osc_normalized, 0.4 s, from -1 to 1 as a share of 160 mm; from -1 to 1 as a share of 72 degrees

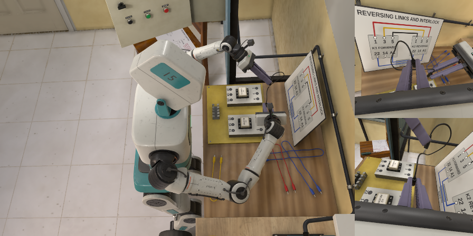R 489 206 162, 0 83 -55, 100 0 0, 10. L 502 301 233, 71 -43 -56, -22 -89 41, 10. Base. Camera 256 -806 1708, -10 53 -84, 99 2 -11

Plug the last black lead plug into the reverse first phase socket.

[-0.083, 0.003, -0.263, 0.000, 0.000, 0.000, 1.00, -0.140, 0.186, -0.441, 0.250, -0.145, -0.081, 1.00, 0.000, 0.000, 0.000]
